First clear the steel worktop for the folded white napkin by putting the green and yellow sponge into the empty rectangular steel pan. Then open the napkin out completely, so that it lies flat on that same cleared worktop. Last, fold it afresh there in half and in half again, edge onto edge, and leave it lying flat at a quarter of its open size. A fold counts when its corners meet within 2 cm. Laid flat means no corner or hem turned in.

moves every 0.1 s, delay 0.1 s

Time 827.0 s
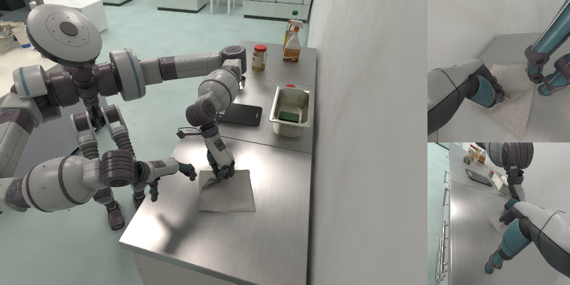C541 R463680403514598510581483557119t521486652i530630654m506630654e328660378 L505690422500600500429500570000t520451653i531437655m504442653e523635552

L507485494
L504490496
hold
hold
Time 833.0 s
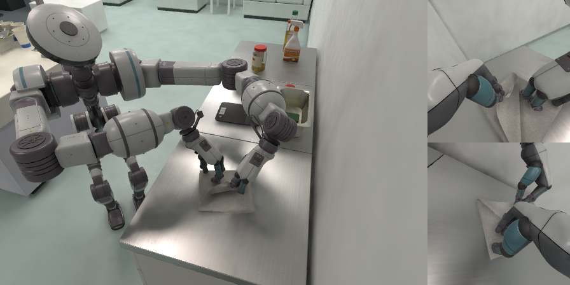C541 R496694431500600500577500436030t521533653i530582655m506583654e372636394 L518682406472595514545500589000t520449653i531438655m504441654e522640529

R502500498t502524493i500484495m500493497
Rt503527491i500482494m500492497
Rt499491503i500507502m500501501
R500500499
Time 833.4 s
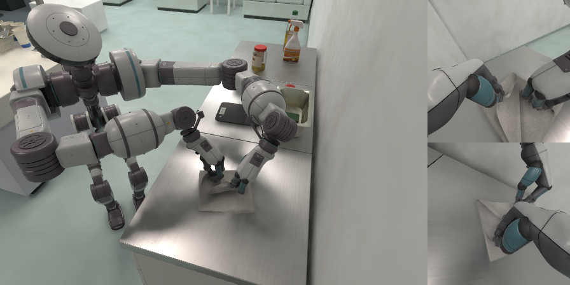C541 R497694430500600500577500436000t523554647i530568651m506576652e372636394 L518682406472595514545500589000t520449653i531438655m504441654e522640529

hold
hold
Rt500498500
hold
R500500500499500499500
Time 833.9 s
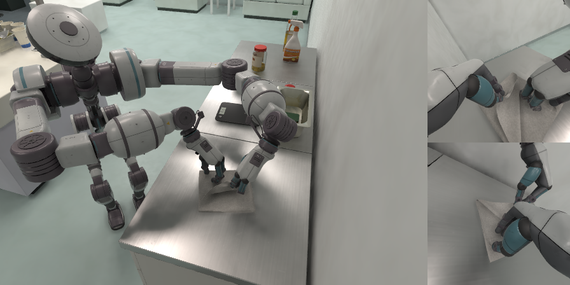C541 R497694430500600500577500436026t521535653i530581654m506581654e372636394 L518682406472595514545500589000t520449653i531438655m504441654e522640529

R500500500497500497500
R501499499496500496500
R502499499496500496500
R503500498497500497500
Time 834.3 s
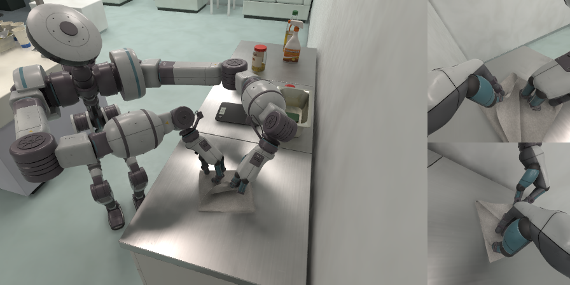C541 R497693429504600497577495436026t521535653i530581654m506581654e372636393 L518682406472595514545500589000t520449653i531438655m504441654e522640529

R504501497
R504500496
R505500496
R505500496
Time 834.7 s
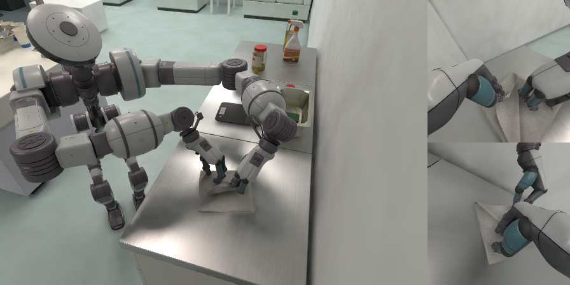C541 R499693428506600494577491436026t521534653i530581654m506581654e372637394 L518682406472595514545500589000t520449653i531438655m504441654e522640529

R505501497
R503500497
hold
R500500499
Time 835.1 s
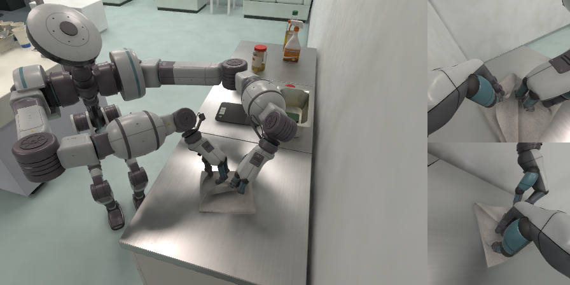C541 R501693427506600494577491436026t521534653i530581654m506581654e373637394 L518682406472595514545500589000t520449653i531438655m504441654e522640529

hold
hold
R502500499t500496500i500504500m500504500
R503500498t500495500
R503501498502500502500t500495500
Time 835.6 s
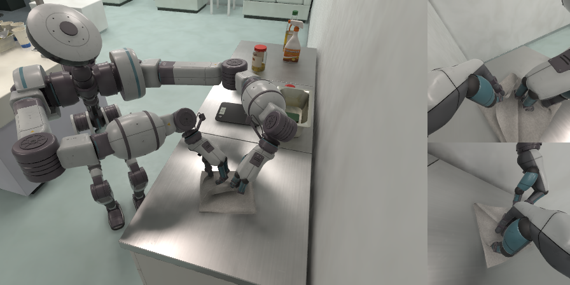C541 R501693426507600494577491436028t521534653i530582654m506582654e373637394 L518682406472595514545500589000t520449653i531438655m504441654e522640529

R501501499503500503500t500498500e503498502
R501501499504500504500
R501501499503500504500
R501501500502500503500t500501500
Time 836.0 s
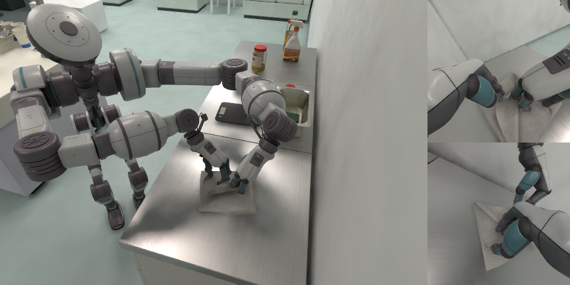C541 R502693426502600498577497436035t521530653i530585654m506585654e374637395 L518682406472595514545500589000t520449653i531438655m504441654e522640529

hold
hold
hold
R501500499t500503500i500497500m500497500
R502500498t500505500i500495500m500496500
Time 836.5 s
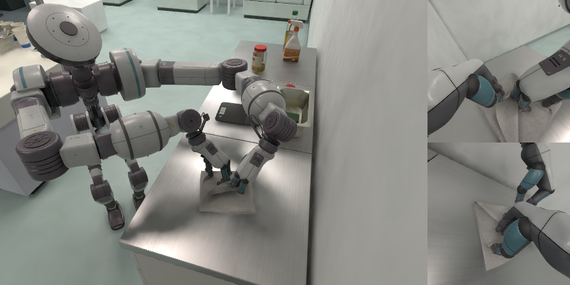C541 R502694426500600500577500436034t521530653i530585654m506585654e375637395 L518682406472595514545500589000t520449653i531438655m504441654e522640529

R502501498m500496500
R502500498t500504500i500495500m500496500
R502500498t500504500i500495500m500496500
R503500498t500504500i500495500m500496500
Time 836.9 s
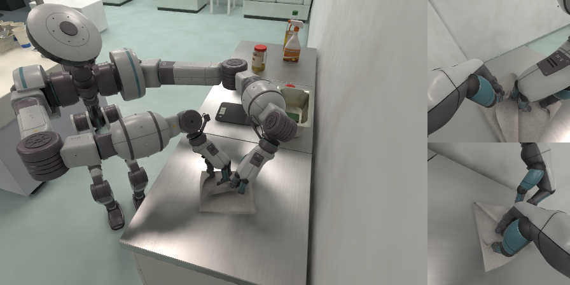C541 R503694425500600500577500436025t521535653i530580655m506581654e375637396 L518682406472595514545500589000t520449653i531438655m504441654e522640529

R503501498t500504500i500495500m500496500
R502500498t500504500i500495500m500496500
R502500498t500504500i500495500m500496500
R502501498t500504500i500495500m500496500
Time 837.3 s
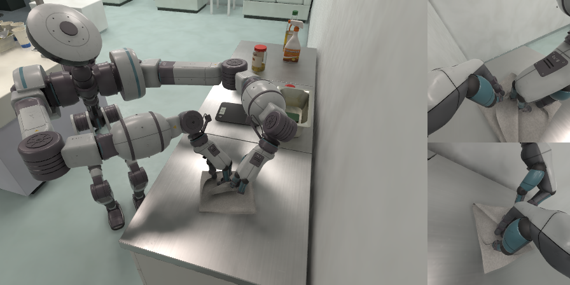C541 R504694424500600500577500436015t522539653i530574655m506575654e376637396 L518682406472595514545500589000t520449653i531438655m504441654e522640529

R502501498t500505500i500495500m500495500
R502500498t500505500i500495500m500495500
R502501498t500505500i500494500m500495500
R502501498t500505500i500494500m500495500
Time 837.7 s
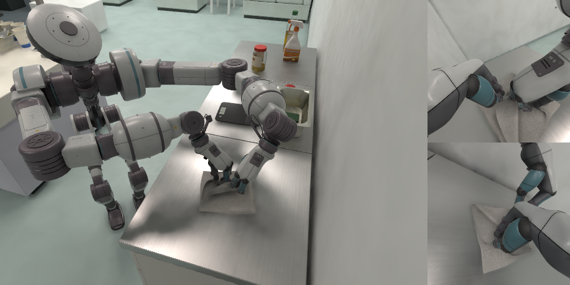C541 R505694424500600500577500436004t522544653i530568655m506570654e376638396 L518682406472595514545500589000t520449653i531438655m504441654e522640529

Rt500505500i500494499m500495500
Rt500505500m500495500
Rt500506499m500495500
Rt500508499
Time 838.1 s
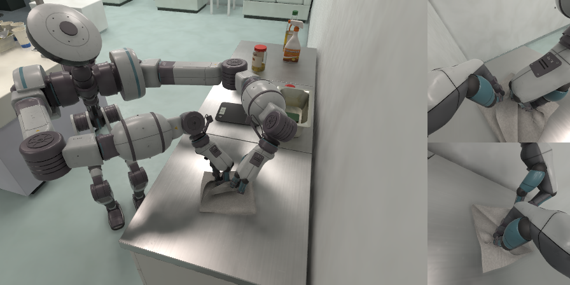C541 R505694423500600500577500436000t521548654i530563655m506564655e376638396 L518682406472595514545500589000t520449653i531438655m504441654e522640529

Rt501516495i500489496m500497498
Rt503528488i499480491m501493495
Rt505538481i498473487m501489493
Rt505536482
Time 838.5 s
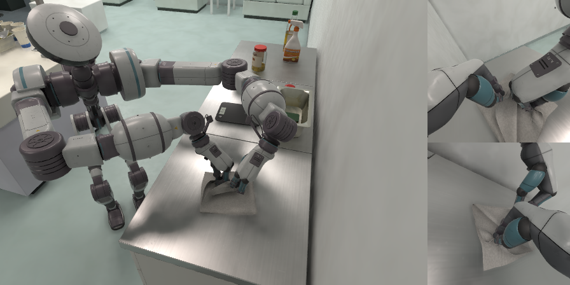C541 R505694423500600500577500436000t520553653i529564655m506560653e376638396 L518682406472595514545500589000t520449653i531438655m504441654e522640529

Rt506535483
hold
Rm501491495
R501499500
R501495500 L500499500
R500490500e498491500 L500497500
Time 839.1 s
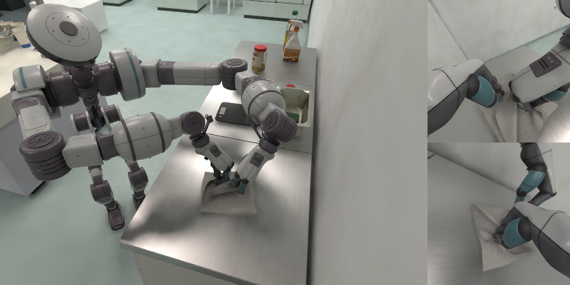C541 R505693423500600500577500436000t521553653i530563655m508559653e377638396 L518682406472595514545500589000t520449653i531438655m504441654e522640529

R499486501 L500496500
R497485502 L500495500
R495485504m499491495 L500495500
R494485505 L500495500
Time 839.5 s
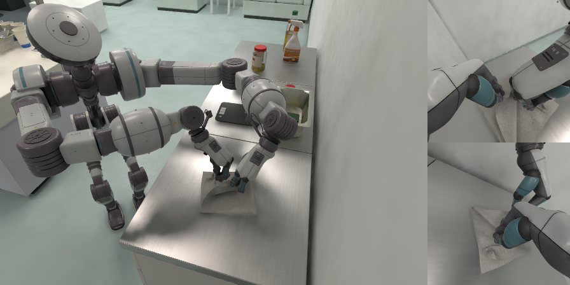C541 R504688424500600500577500436000t521553653i530563655m508559653e376634397 L518680406472595514545500589000t520449653i531438655m504441654e522639529

R493485506 L500496500
R493486506t501498501i499501500m500505502 L500496500
R495491504
hold
